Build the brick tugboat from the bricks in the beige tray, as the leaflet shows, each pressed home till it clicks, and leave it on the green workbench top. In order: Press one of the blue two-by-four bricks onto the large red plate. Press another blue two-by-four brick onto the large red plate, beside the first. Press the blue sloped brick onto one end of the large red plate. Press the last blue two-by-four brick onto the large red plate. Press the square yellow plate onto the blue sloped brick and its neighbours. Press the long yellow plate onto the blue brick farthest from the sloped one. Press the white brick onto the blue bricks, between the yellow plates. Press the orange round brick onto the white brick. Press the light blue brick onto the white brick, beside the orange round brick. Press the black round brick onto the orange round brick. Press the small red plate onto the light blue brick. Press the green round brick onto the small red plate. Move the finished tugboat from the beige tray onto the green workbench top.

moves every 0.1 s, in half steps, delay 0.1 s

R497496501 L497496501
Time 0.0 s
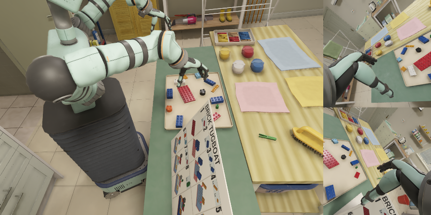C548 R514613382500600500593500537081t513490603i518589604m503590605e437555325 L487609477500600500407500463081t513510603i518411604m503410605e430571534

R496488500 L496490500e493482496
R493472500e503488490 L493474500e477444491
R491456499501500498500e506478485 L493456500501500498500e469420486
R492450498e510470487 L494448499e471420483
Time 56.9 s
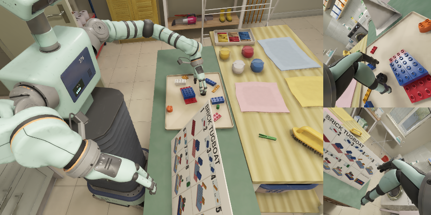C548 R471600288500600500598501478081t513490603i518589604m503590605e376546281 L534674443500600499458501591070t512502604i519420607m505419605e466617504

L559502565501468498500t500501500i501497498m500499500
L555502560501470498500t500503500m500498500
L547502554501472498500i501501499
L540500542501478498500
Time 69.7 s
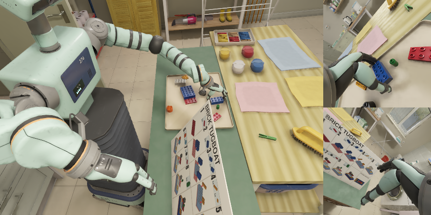C548 R471600288499600500598501478081t513490603i518589604m503590605e376547281 L551683422500600500400500490066t513499604i520420606m505421605e478627476

Lt500494500i500504500m500505500
Lt500497500i500504500m500505500
Lt500495500i500501500m500501500
Lt500489500i500503500m500503499
Lt500482499i499506500m500506499
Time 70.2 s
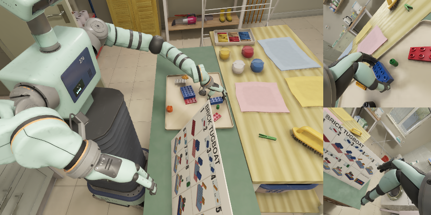C548 R471600288499600500598501478081t513490603i518589604m503590605e376547281 L551683422499600500400500490060t513496604i520423605m505423605e478627476

L496496502t501481499i499508500m500508499
L489486503t501481499i499510501m500510500
L479478504499498497500
L458478508499496497500m500510499
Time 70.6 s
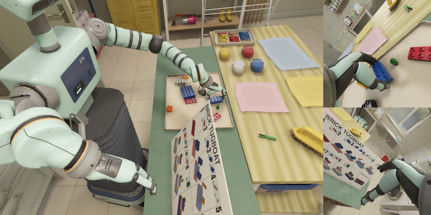C548 R472600288499600500598501478081t513490603i518589604m503590605e376547281 L548680423500600500401500489058t513494604i520423606m505423605e478626478

L440480511500496500500
L423480512501496503500
L415478515499494502500
L417478514500494500500e479498539
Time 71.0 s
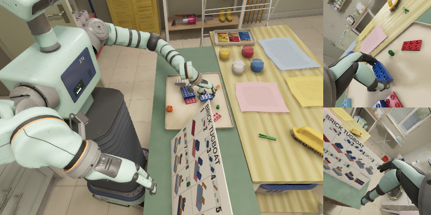C548 R471600288499600500598501478081t513490603i518589604m503590605e376547281 L533676425501600500401501486058t513495605i520423606m505424605e472628488

L426480512502494501500
L438484510
L453488509501498503500
L472494504499498502500
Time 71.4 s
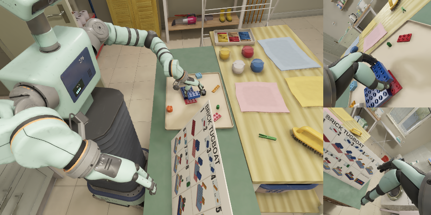C548 R471600288499600500598501478081t513490603i518589604m503590605e376547281 L519673427501600500401501483058t513495605i520423606m505424605e469627494

L490502501
hold
L499500502
hold
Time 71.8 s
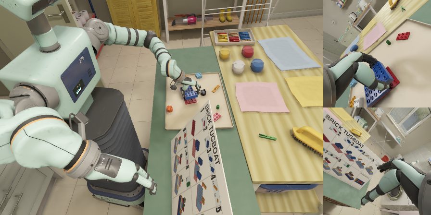C548 R471600288499600500598501478081t513490603i518589604m503590605e376547281 L518674427500600500402500483058t513495605i520423606m505424605e468628494

hold
hold
L498506499498502499500
L498514496496506500500
L497520498
